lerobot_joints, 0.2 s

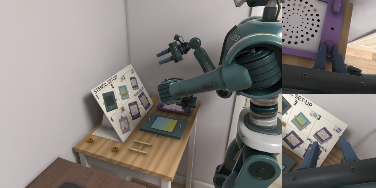R joints 12 9 13 131 -148 81 131, 503 -249 321, 87 27 -41, 47 -71 52, 46. L joints 63 -8 -111 75 -115 33 4, 322 -231 38, -1 -57 -82, -100 0 1, 13. Torso joints 494. Base. Camera 115 861 674, 38 -81 -44, -91 -40 -4
{"right_j1.pos": 12.1, "right_j2.pos": 8.8, "right_j3.pos": 12.8, "right_j4.pos": 131.0, "right_j5.pos": -148.2, "right_j6.pos": 81.3, "right_j7.pos": 131.1, "right_grip.pos": 41, "left_j1.pos": 63.3, "left_j2.pos": -8.4, "left_j3.pos": -111.2, "left_j4.pos": 74.9, "left_j5.pos": -114.9, "left_j6.pos": 33.3, "left_j7.pos": 4.5, "left_grip.pos": 12, "t1.pos": 494.0, "forward.pos": 0.0, "left.pos": 0.0, "turn_left.pos": 0.0}

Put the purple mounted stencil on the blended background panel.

{"right_j1.pos": 12.1, "right_j2.pos": 8.8, "right_j3.pos": 12.8, "right_j4.pos": 131.1, "right_j5.pos": -148.3, "right_j6.pos": 81.3, "right_j7.pos": 131.1, "right_grip.pos": 41, "left_j1.pos": 65.3, "left_j2.pos": -5.7, "left_j3.pos": -110.3, "left_j4.pos": 79.8, "left_j5.pos": -116.1, "left_j6.pos": 34.6, "left_j7.pos": 6.7, "left_grip.pos": 0, "t1.pos": 494.1, "forward.pos": -0.1, "left.pos": 0.2, "turn_left.pos": 0.0}
